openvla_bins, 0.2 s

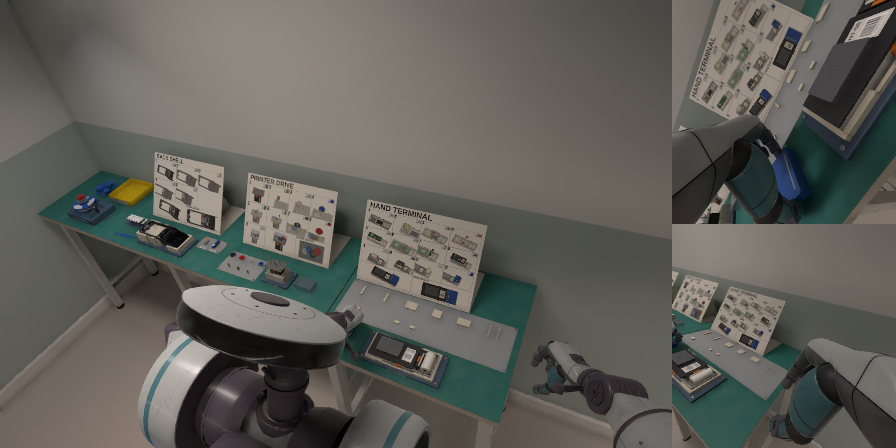R 505 376 1141, -22 59 78, 21 -75 63, 29, tips 22 24 153, 22 92 155, 8 55 93. L 19 350 1504, -25 51 82, -61 57 -55, 48, tips 21 -12 153, 22 -106 155, 9 -54 83. Base. Camera 1259, -13 -75 -64

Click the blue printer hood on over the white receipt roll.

128 128 128 128 128 128 62 128 128 128 128 128 128 128 128 128 127 124 124 128 128 128 71 128 128 128 128 128 128 128 127 127 128 128 128
